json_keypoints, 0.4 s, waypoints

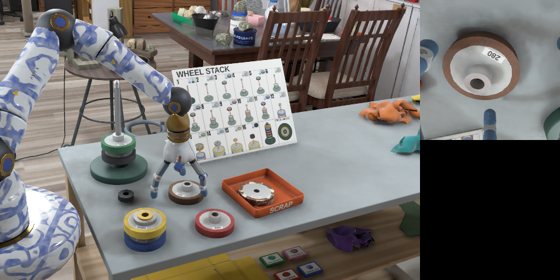R 464 253 37, 8 6 -100, -86 50 -4, 131, tips 0 -70 147, 72 41 144, -59 34 147. Base. Camera 477 -881 732, 4 90 -44, 100 -2 6
{"arm": {"points": [454.4, 246.1, 156.9, 529.1, 214.9, 40.4, 398.2, 290.8, 34.5], "thumb": [0.0, -69.6, 147.1], "index": [72.3, 41.5, 143.7], "middle": [-59.1, 33.9, 147.3]}, "base": [0.0, 0.0, 0.000]}

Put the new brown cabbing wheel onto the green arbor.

{"arm": {"points": [448.2, 243.6, 150.1, 518.1, 203.8, 29.6, 377.8, 285.1, 30.5], "thumb": [0.0, -81.6, 147.0], "index": [71.3, 41.6, 146.5], "middle": [-71.1, 40.9, 146.2]}, "base": [0.0, 0.1, 0.000]}
